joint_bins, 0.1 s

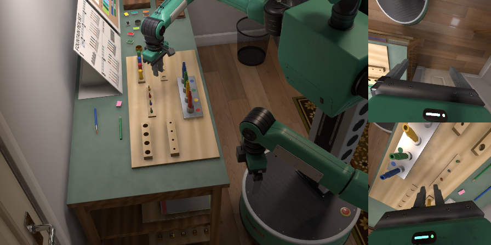R joints 80 83 -82 112 88 -89 96, 474 -482 143, -1 0 -100, 92 39 -1, 21. L joints 90 43 -78 111 -85 102 -136, 531 178 244, 0 0 -100, 42 91 0, 110. Torso joints 592. Base. Camera 1037 691 1230, -34 -59 -73, -85 53 -4

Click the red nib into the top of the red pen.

127 121 122 119 126 135 95 49 128 128 128 128 128 128 128 255 128 128 128 128
